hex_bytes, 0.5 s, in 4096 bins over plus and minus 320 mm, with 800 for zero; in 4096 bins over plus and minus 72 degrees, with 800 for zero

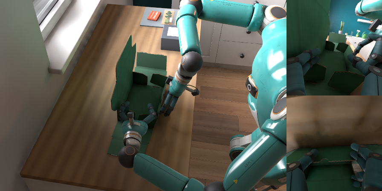R 82 892 848, -33 94 7, -23 -1 -97, 85, tips 0 -52 145, 12 50 147, -12 50 147. L -27 860 803, 12 4 99, 99 -11 -11, 69, tips 0 43 142, 12 -42 143, -12 -46 143. Base. Camera 951, -1 71 71, 100 1 0

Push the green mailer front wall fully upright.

7F38058038008008005378008008008008008008008008008008008008008008006C280080080080080080080081F806800800800
